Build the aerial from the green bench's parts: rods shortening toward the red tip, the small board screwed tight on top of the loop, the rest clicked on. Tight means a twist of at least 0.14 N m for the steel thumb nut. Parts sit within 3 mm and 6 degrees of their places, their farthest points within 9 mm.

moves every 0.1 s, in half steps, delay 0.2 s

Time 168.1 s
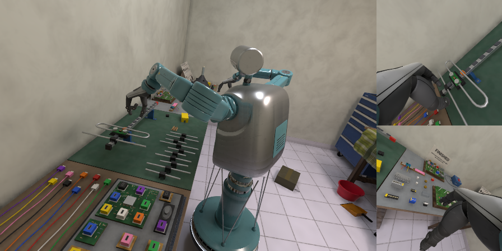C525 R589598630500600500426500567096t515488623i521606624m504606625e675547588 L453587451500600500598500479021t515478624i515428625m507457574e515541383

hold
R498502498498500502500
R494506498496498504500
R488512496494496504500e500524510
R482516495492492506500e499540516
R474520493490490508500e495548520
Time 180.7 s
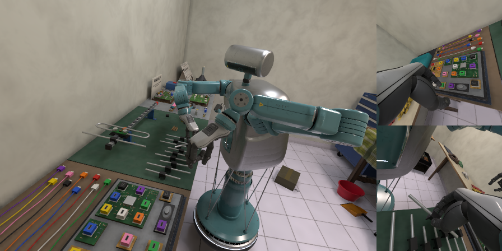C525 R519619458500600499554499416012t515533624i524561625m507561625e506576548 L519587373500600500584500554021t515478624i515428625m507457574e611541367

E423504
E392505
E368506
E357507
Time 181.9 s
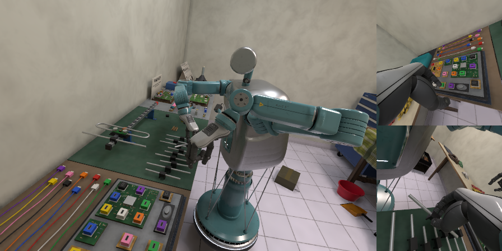C525 R519619458500600499554499416012t515533624i524561625m507561625e506576548 L519587373500600500584500554021t515478624i515428625m507457574e611541367

hold
hold
R488496513500504500500
R472492528500508500500
R452486548500514500500
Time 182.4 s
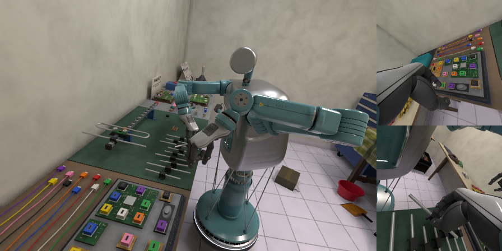C525 R518619459500600499554499416012t515533624i524561625m507561625e506576549 L519587373500600500584500554021t515478624i515428625m507457574e611541367

R438482562500520500500
R428480571500522500500
R425480575502522499500
R423478575502524499500e509484565
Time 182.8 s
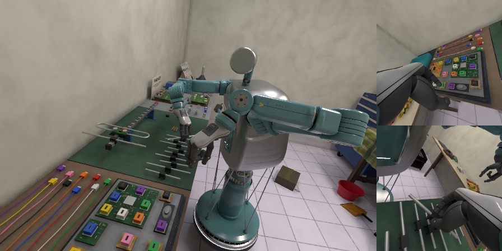C525 R508616469500600499544499410012t515533624i524561625m507561625e506575558 L519587373500600500584500554021t515478624i515428625m507457574e611541367

R423478575502524499500e512482560
R423478575500524500500e512484555
R425480575501524502500
R425480575501524502500
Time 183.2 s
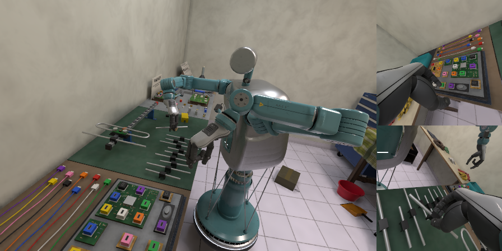C525 R490611487500600499526499404012t515533624i524561625m507561625e508572574 L519586373500600500584500554021t515478624i515428625m507457574e611541367

R425478575502522499500
R423480575502522499500
R423482574500524500500
R423490575501524502500e507488519
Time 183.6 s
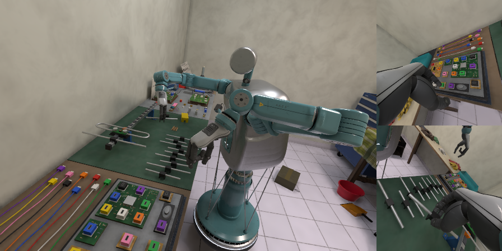C525 R474607502500600500510500401012t515533624i524561625m507561625e511571582 L519586373500600500584500554021t515478624i515428625m507457574e611541367

R423498575501524502500e505490513
R423510575503524501500e503496507
R425518575502524499500e501504502
R433522567502520499500e499506496
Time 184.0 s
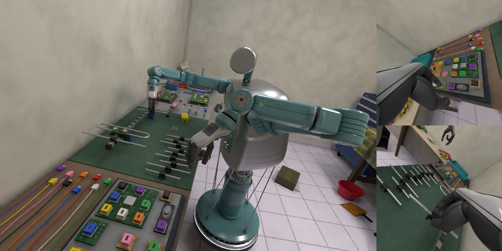C525 R458606518500600500493500400012t515533624i524561625m507561625e512569585 L519587373500600500584500554021t515478624i515428625m507457574e611541367

R444522557501518502500e495506493
R462528535501512502500e498508494
R479530518
R493522505
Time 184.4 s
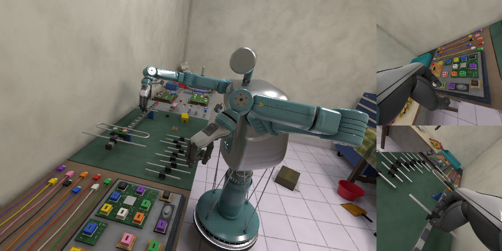C525 R447611530500600500480500402012t515533624i524561625m507561625e512571584 L519586373500600500584500554021t515478624i515428625m507457574e611541367

R498506501
hold
R500498500500502500500
hold
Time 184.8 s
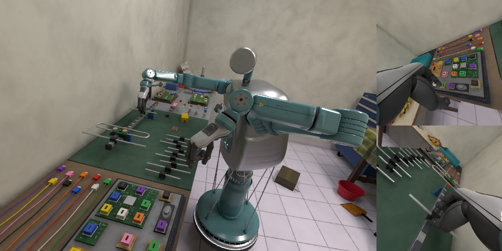C525 R446614530500600500480500402012t515533624i524561625m507561625e511572583 L519586373500600500584500554021t515478624i515428625m507457574e611541367

hold
R500504500499498503500
R499508498495498504500
R497512499
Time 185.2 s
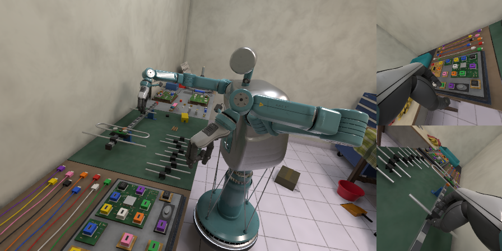C525 R446614530500600500479500402012t515533624i524561625m507561625e512572584 L519587373500600500584500554021t515478624i515428625m507457574e611541367

R500516500
R500518500
R500518500499500503500
R500514500
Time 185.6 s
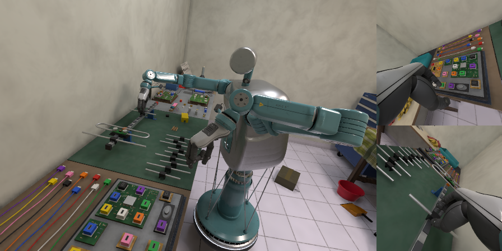C525 R445617530498600498480498402012t515533624i524561625m507561625e512574585 L519587373500600500584500554021t515478624i515428625m507457574e611541367

Rt503516495i499492497m499492496
Rt501505499i500497499m500497499
Rt500499500i500501500m500501500
Rt500499500i500502500
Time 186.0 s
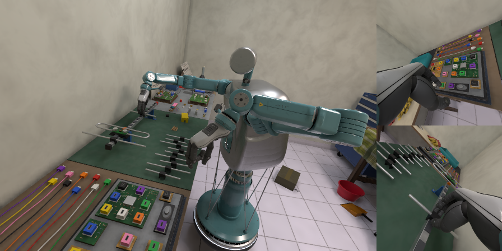C525 R445618530497600498480497402013t515533624i524561625m507560625e512575585 L519587373500600500584500554021t515478624i515428625m507457574e611541367

Rt500499500i500502500m500502500
Rt500498500i500502500m500502500
R500500500i500502500m500503500
Rm500502500
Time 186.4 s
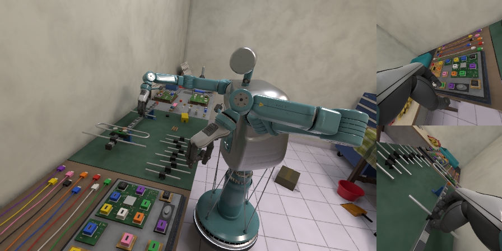C525 R445618530497600498480497402017t515530624i524563625m507563625e512575585 L519587373500600500584500554021t515478624i515428625m507457574e611541367

R500498500t500499500i500501500
R500484500i500501500
R501472502t501503500i500498500m499498500
R501476508502500499500t501505500i500496500m499496500
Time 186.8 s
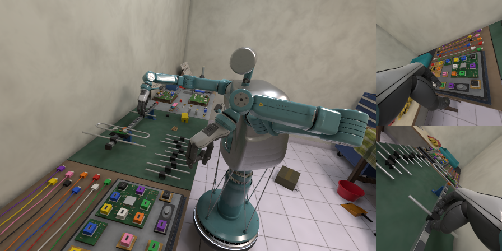C525 R445618530498600498480497402021t514529624i524565625m507565625e512575585 L519587373500600500584500554021t515478624i515428625m507457574e611541367

R503492514505500496500i500496500m500496500
R504502516t501505499i499498500
R503506514504500499500t500501500i500499500
R501514508t500506498i499497499m500498499
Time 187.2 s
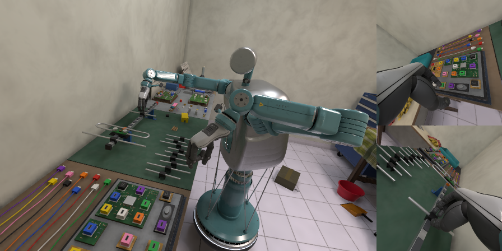C525 R446615532499600500480500402012t515534624i524561625m507561625e512573585 L519587373500600500584500554021t515478624i515428625m507457574e611541367

R500524504t500499500i500499500m500499500
R500530500m500500501
R499534503i501502501
R500536504i501504502
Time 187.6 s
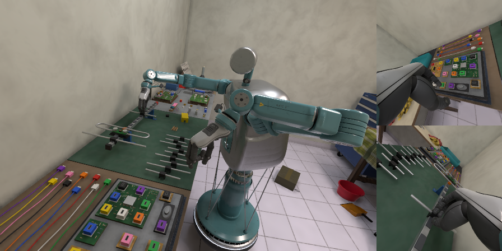C525 R446616533498600500480499402008t515535624i523557624m507558624e513574586 L519586373500600500584500554021t515478624i515428625m507457574e611541367

R500532506m500504502
R500516506i501507503m500505502
R500498506t500497500i501510503m500508502
R500484504i501510502m500508502
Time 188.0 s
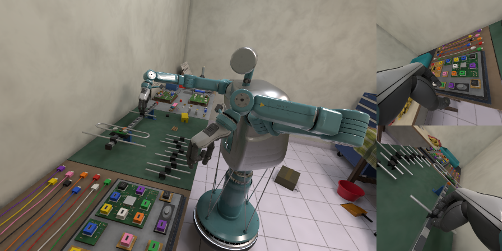C525 R446616533498600499480499402009t515534624i523557624m506558624e513574586 L519587373500600500584500554021t515478624i515428625m507457574e611541367

R500472500i501509502e500478500
R502476499i500501500m500499500
Ri500497499
Ri500496499m500497499
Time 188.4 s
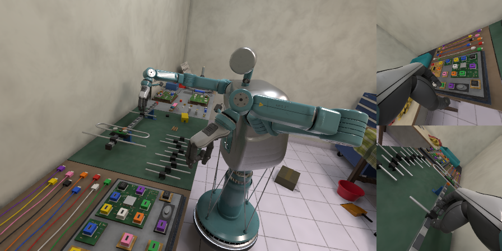C525 R446612533499600501480500402020t515531624i524567627m506565626e513571586 L519586373500600500584500554021t515478624i515428625m507457574e611541367

R498500501
hold
hold
Rt500499501i500502501
Rt499490503i499512503m499492494
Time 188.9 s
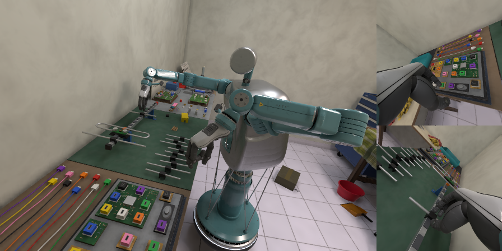C525 R446612534499600501480501402017t515531624i524563626m506563625e513571586 L519586373500600500584500554021t515478624i515428625m507457574e611541367

Rt500475503i498527502m499482476
Rt500465499i495535498m500483461
Rt500468496i492529495m501490463
Rt500480496m501499475
hold
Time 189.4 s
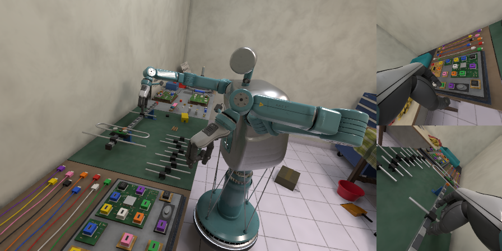C525 R446612534499600501480501402052t515502626i521595627m506543592e513571586 L519587373500600500584500554021t515478624i515428625m507457574e611541367

hold
hold
Rm500500499
hold
hold
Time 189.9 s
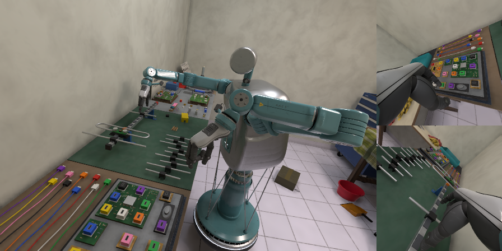C525 R446612534499600501480501402072t515488623i516605624m506544574e513571586 L519587373500600500584500554021t515478624i515428625m507457574e611541367

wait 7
R512496515506512504500t500503501i499491502
R524492530509524507500t500509502i499485502
R532488539512532510500t500511501i500484501
R534490541513534512500t500511500i500488500
R534490541513536512500t500510500i500489500
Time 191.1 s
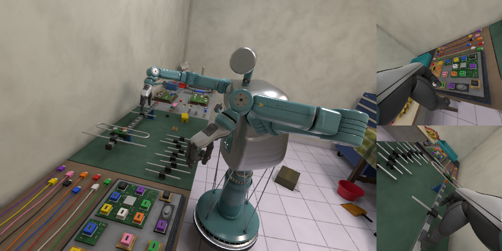C525 R450611539495600507466505406056t515496625i515591626m506544574e518570595 L519586373500600500584500554021t515478624i515428625m507457574e611541367

R537492542515536512500t500511500i500488500
R537496542515536512500t500512500i500489500
R535500542515534512500t500510500i500495500
R533506543515534512500t500510500i500495500
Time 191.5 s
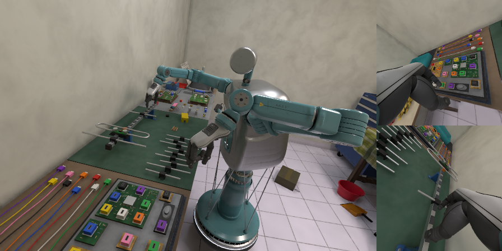C525 R457609548489597520442510419036t515509625i515576626m506544574e527566607 L519586373500600500584500554021t515478624i515428625m507457574e611541367

R533510543515536512500t500505500i500499500
R535516542515536512500t500506499i501488498m500500499
R535520542515536512500t500501500i500498500m500500501
R532528541515536512500t500502500i500498500m500500501
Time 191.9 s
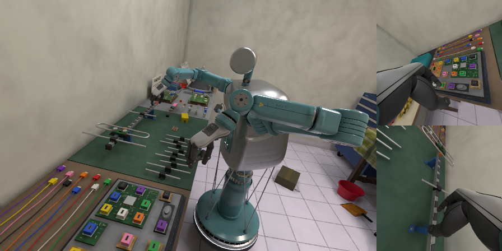C525 R464611558487594533423512437024t515519624i515571625m506543574e534566613 L519587373500600500584500554021t515478624i515428625m507457574e611541367

R532534541516536513500t500502500i499504500e518506513
R533540543516536513500i500502500
R533544543515536512500
R533550543515536512500
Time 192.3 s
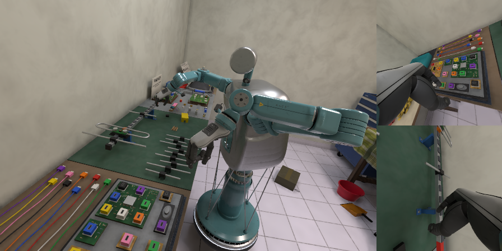C525 R471617567489588546409509460021t515521624i515571625m506543575e538568616 L519586373500600500584500554021t515478624i515428625m507457574e611541367

R533552543515536512500
R533554543515536512500
R530554540515534512500
R521552528512524508500
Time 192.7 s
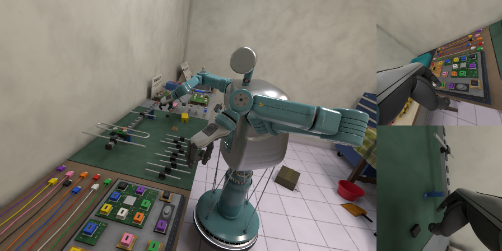C525 R477627575494583555402505482021t515521624i515571625m506543575e539572616 L519587373500600500584500554021t515478624i515428625m507457574e611541367

R512544515506512504500
R505526507503504501500
hold
hold
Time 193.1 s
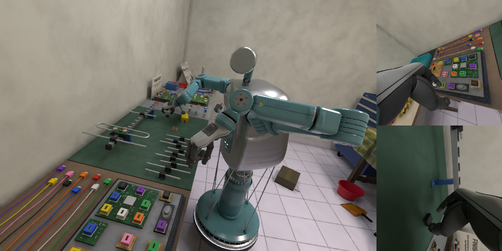C525 R481636581498579561400500497021t515521624i515571625m506543575e538578615 L519587373500600500584500554021t515478624i515428625m507457574e611541367

R500500500500500500500
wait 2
R500512506
R501524515e507500506
R503528520
R501522519
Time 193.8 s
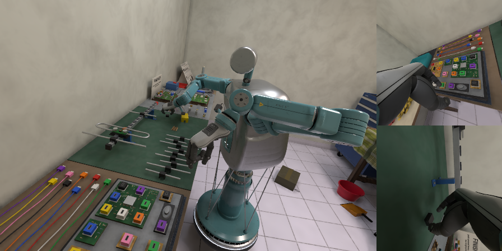C525 R482638582498579562400500498021t515521624i515571625m506543575e539578616 L519587373500600500584500554021t515478624i515428625m507457574e611541367

R500514511
hold
hold
Rt500503500i500498500
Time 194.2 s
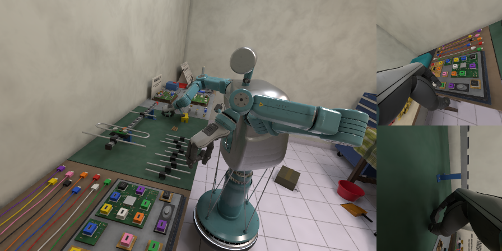C525 R482642585498579562400500497021t515521624i515571625m506543575e540579616 L519586373500600500584500554021t515478624i515428625m507457574e611541367

Rt500505500i500496500
hold
Rt500504500i500495500
Rt500504500i500495500
Rt500504500i500495500
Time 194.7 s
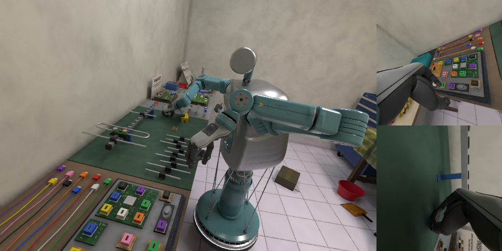C525 R482642585498579562400500497015t515526624i515568625m506543575e540579616 L519587373500600500584500554021t515478624i515428625m507457574e611541367

Rt500504500i500495500
Rt501507498i501492498m500500498
Rt502516495i503483494m500500497
Rt502519493i503481492m500500497
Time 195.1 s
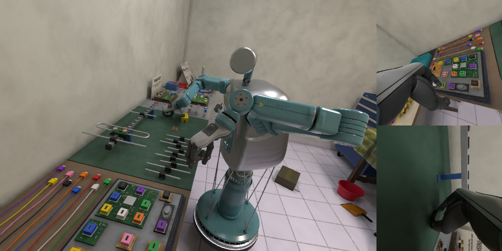C525 R482642585498579562400500497011t515528625i515565626m506543575e540579616 L519587373500600500584500554021t515478624i515428625m507457574e611541367

R500498500t501512496i501489496m500500497
R499482503494500502500t501511497m500500497
R495466508488500502500m500500497
R488460515477502502500m500500497
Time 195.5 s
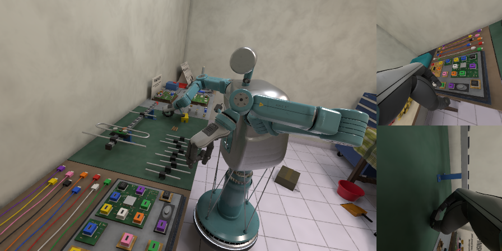C525 R482642585498579561400500497010t515529624i515564625m506544571e541578617 L519587373500600500584500554021t515478624i515428625m507457574e611541367

R486462520468504501500
R483462523463504503500m500500497
R483464523463504503500
R483464523463504503500m500500497
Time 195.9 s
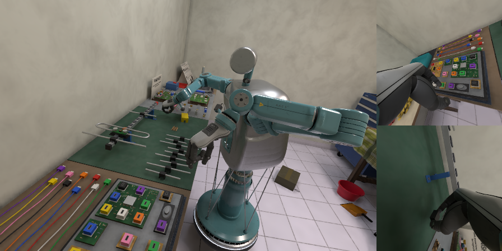C525 R480635587498587549400498499010t515529624i515564625m507544568e547575621 L519587373500600500584500554021t515478624i515428625m507457574e611541367

R483466523463504503500
R483466523463506505500
R485466523463506503500m500501498
R485466523461504504500
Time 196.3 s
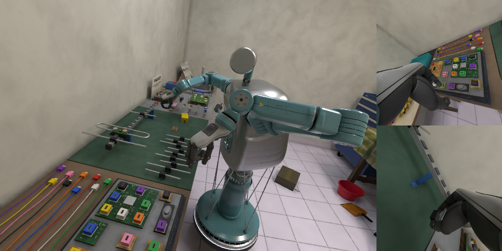C525 R476628591497597525400496503010t515529624i515564625m507544564e558571626 L519587373500600500584500554021t515478624i515428625m507457574e611541367

R483466523462504506500
R484468525463504505500
R483468523463504503500
R483470523463504503500
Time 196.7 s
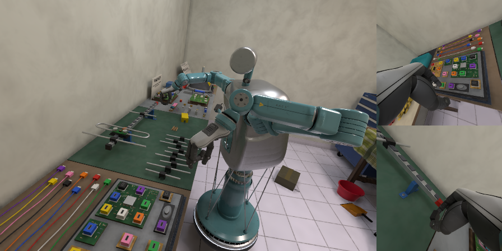C525 R473621594495600498400495507010t515529624i515564625m507545563e565569627 L519587373500600500584500554021t515478624i515428625m507457574e611541367

R483472523463506503500
R485478523463506503500
R485488523463504503500
R485500523463504503500
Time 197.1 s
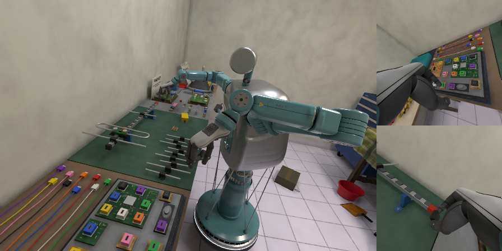C525 R469615598492596472401495512010t515529624i515564625m507545563e568569628 L519587373500600500584500554021t515478624i515428625m507457574e611541367

R484510521461504504500
R484526521461504504500
R485538523463504503500
R484546521463506503500
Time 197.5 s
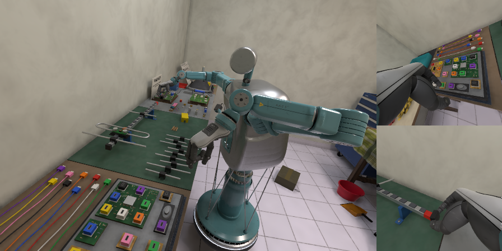C525 R466613602489584447401497516010t515529624i515564625m507545563e567570628 L519587373500600500584500554021t515478624i515428625m507457574e611541367

R483548517465506504500
R486536503474504503500
R489522489484502502500t500515496i502487496
R493508488t500513497i502488497
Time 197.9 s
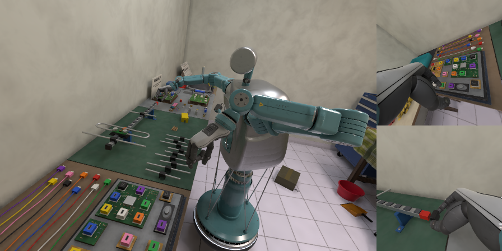C525 R462623606484566426402499521010t515529624i515564625m507545563e561574626 L519587373500600500584500554021t515478624i515428625m507457574e611541367

Rt500511497i502489497
Rt501511497
hold
hold
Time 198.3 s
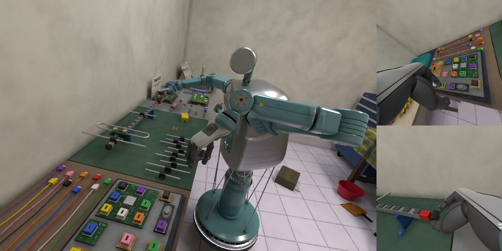C525 R461624604483562423402500521010t514529624i515564625m507545562e560575626 L519586373500600500584500554021t515478624i515428625m507457574e611541367

R499500496t502517495i503483494
R497502491499502498500t502519494i503481493
R495502487t503520494i503480493
R494502483499502498500e491492499
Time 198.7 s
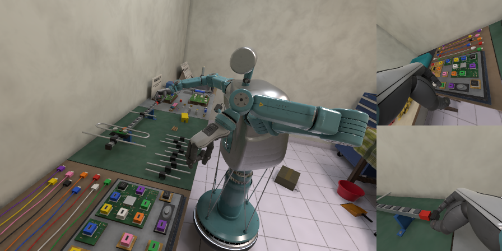C525 R460624603483562423402500521010t514529624i516563625m507545562e560575626 L519587373500600500584500554021t515478624i515428625m507457574e611541367

R494504477e493492498
R494504472
R494506472
R495506470t503522492i503479492
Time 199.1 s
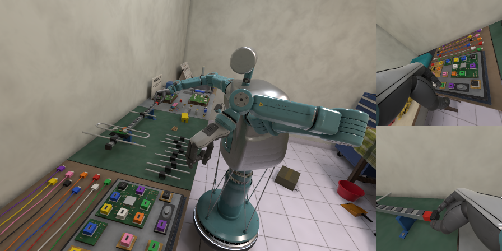C525 R459625600483562423403501522010t515530624i516563625m507545562e559574626 L519586373500600500584500554021t515478624i515428625m507457574e611541367

R495506470t505527490i504474490
Rt505530488i505470487
R497506482t506534485i507467484
R498504490t507538482i508463480
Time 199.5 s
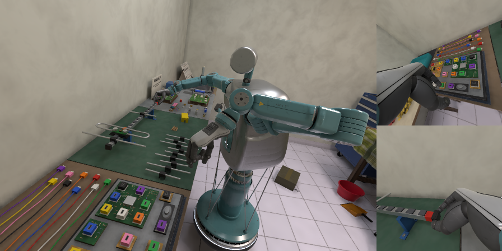C525 R459625599482562424403501524009t513530623i515563625m507545562e559574626 L519586373500600500584500554021t515478624i515428625m507457574e611541367

R500502494t508541479i509460477
R499500498
R499500498
hold
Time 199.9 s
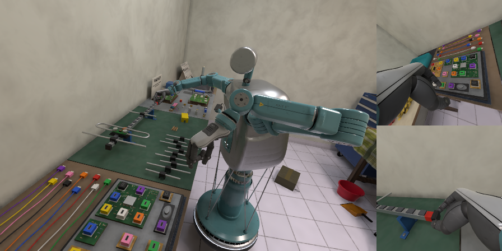C525 R459625599483562423403501523008t513530623i515563625m507545562e559574626 L519586373500600500584500554021t515478624i515428625m507457574e611541367

hold
Rt506535483i507465482
Rt505529488i505471487m500501499
R501500502t504522493i504478492
R502498506t503514496i502485495
Rt502510498i500488497
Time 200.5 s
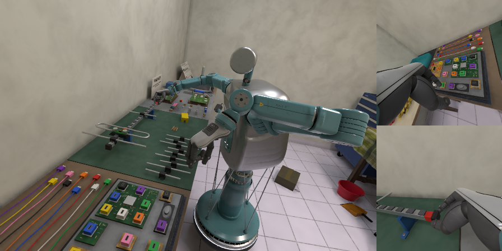C525 R459625599483562423403501523009t513530624i517563625m507545562e559574626 L519586373500600500584500554021t515478624i515428625m507457574e611541367

Rt502505499i500494499
Rt501504499i500496499m500499501
Rt501503499i501496499m500499503
Rm500499504
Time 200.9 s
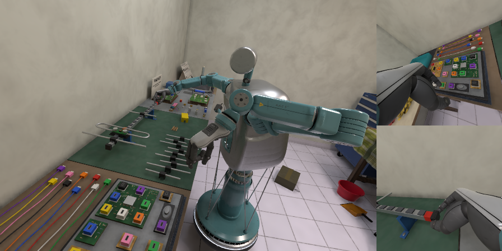C525 R459625600483562423403501522011t514529624i515564626m507546561e559574626 L519586373500600500584500554021t515478624i515428625m507457574e611541367

Rm500499504
Ri500496499m500499503
hold
hold
